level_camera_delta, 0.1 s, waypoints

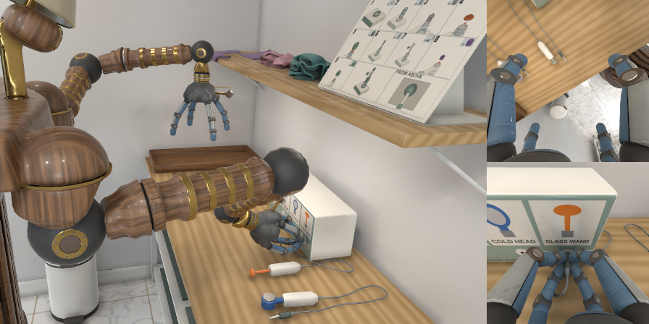R 219 707 1212, 85 48 24, -13 62 -77, 12, tips 0 -17 177, 16 0 177, 0 14 178, -16 -1 178. L -140 412 1500, 0 100 0, 49 0 -87, 195, tips 0 110 179, 110 0 179, 0 -110 179, -110 0 179. Base. Camera 1559, 2 34 94, 100 -5 0

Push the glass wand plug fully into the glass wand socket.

R501500501501500499488t500523484i463500471m500462470r539501469 L500500500500500500500 B500500500
